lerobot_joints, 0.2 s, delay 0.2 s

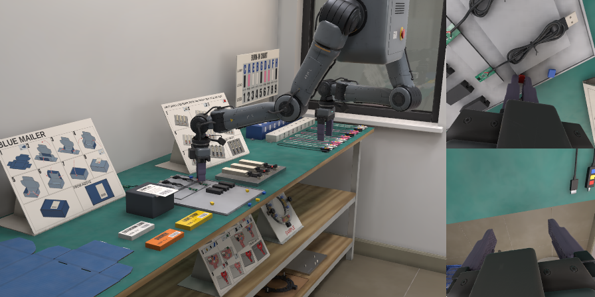R joints -29 -10 16 125 -10 -95 -9, 250 -300 911, 0 0 -100, 0 -100 0, 94. L joints 22 -3 3 58 20 -79 25, 539 256 823, 0 -1 -100, 72 -70 0, 9. Torso joints 587. Base. Camera -551 2058 1476, 47 -85 -25, -87 -49 1
{"right_j1.pos": -28.9, "right_j2.pos": -10.3, "right_j3.pos": 16.4, "right_j4.pos": 125.2, "right_j5.pos": -10.2, "right_j6.pos": -94.8, "right_j7.pos": -9.1, "right_grip.pos": 100, "left_j1.pos": 21.9, "left_j2.pos": -3.1, "left_j3.pos": 2.6, "left_j4.pos": 58.0, "left_j5.pos": 19.6, "left_j6.pos": -79.4, "left_j7.pos": 25.1, "left_grip.pos": 10, "t1.pos": 586.6, "forward.pos": 0.0, "left.pos": 0.0, "turn_left.pos": 0.0}

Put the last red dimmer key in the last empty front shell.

{"right_j1.pos": -29.1, "right_j2.pos": -10.4, "right_j3.pos": 16.4, "right_j4.pos": 125.3, "right_j5.pos": -10.2, "right_j6.pos": -94.7, "right_j7.pos": -9.1, "right_grip.pos": 100, "left_j1.pos": 14.5, "left_j2.pos": -1.6, "left_j3.pos": -0.7, "left_j4.pos": 72.7, "left_j5.pos": 22.5, "left_j6.pos": -87.2, "left_j7.pos": 24.3, "left_grip.pos": 8, "t1.pos": 586.5, "forward.pos": 0.0, "left.pos": 0.0, "turn_left.pos": 0.0}
